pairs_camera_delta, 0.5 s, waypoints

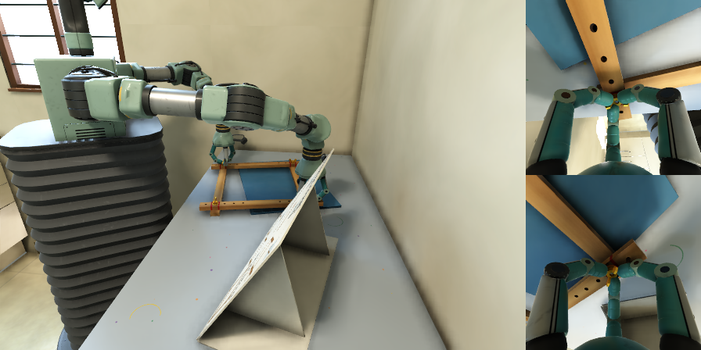R 147 83 958, -2 91 40, 36 38 -85, 13, tips 0 -18 133, 13 7 133, -9 7 132. L -167 -46 1262, -3 91 41, 31 40 -86, 10, tips 0 15 131, 8 -5 130, -12 -8 132. Base. Camera 500, 1 -91 -41

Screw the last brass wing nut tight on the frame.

R: position x=-1 y=-1 z=+2 rotation rx=-1.2 ry=+68.8 rz=+30.2 grip=-13 thumb thumb_x=+0 thumb_y=+7 thumb_z=-5 index index_x=-9 index_y=-8 index_z=-8 middle middle_x=+4 middle_y=-5 middle_z=-3 | L: position x=-1 y=+0 z=+0 rotation rx=-0.1 ry=-0.7 rz=-0.6 grip=-10 thumb thumb_x=+0 thumb_y=-7 thumb_z=-4 index index_x=-9 index_y=-4 index_z=-4 middle middle_x=+11 middle_y=+14 middle_z=-12 | base forward=+0 left=+0 turn_left=+0.0
